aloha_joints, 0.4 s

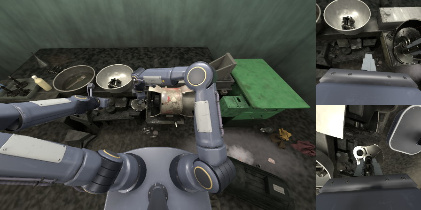R joints -23 60 23 74 145 -59 127, 483 130 254, 1 15 -99, -94 -34 -6, 24. L joints 63 11 41 127 33 4 104, 452 326 296, 66 -12 -74, -18 -98 1, 0. Torso joints 412. Base. Head 0 56. Camera 44 2 849, 56 0 -83, 0 -100 0
[1.107, 0.195, 0.714, 2.211, 0.579, 0.067, 1.818, 0.00, -0.409, 1.048, 0.393, 1.297, 2.537, -1.038, 2.214, 0.22, 0.412, 0.000, 0.000, 0.000, 0.001, 0.977]

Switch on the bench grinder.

[1.111, 0.196, 0.718, 2.212, 0.580, 0.066, 1.816, 0.00, -0.387, 1.096, 0.439, 1.084, 2.529, -1.177, 1.996, 0.00, 0.413, 0.000, 0.000, 0.000, 0.002, 0.976]
